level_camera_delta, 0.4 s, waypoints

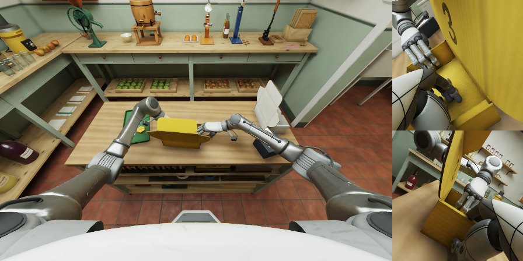R 38 655 454, -42 91 -2, -90 -42 13, 4, tips 20 54 129, 25 76 134, 7 73 134, -11 75 131. L -155 654 464, -12 99 -6, -99 -11 12, 66, tips 12 -9 134, 25 -86 135, 6 -98 133, -11 -85 131. Base. Head 0 52. Camera 1476, 0 79 62, 100 0 0

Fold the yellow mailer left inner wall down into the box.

R497499500500500503496t502519491i499483497m500494498r500495499 L497510501499500504485t501496500i500500500m500503502r500500500 B500500500 E500499
